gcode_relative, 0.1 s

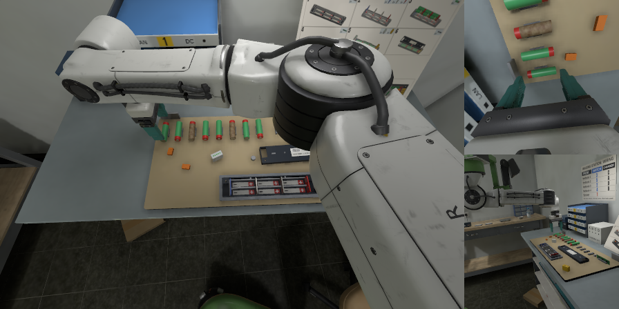R 710 503 58, 0 1 -100, -94 -35 0, 72. Base. Head 18 65. Camera 500 214 472, 40 13 -91, 31 -95 0

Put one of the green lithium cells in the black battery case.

G91 G1 X0.1 Y0.1 Z-6.0
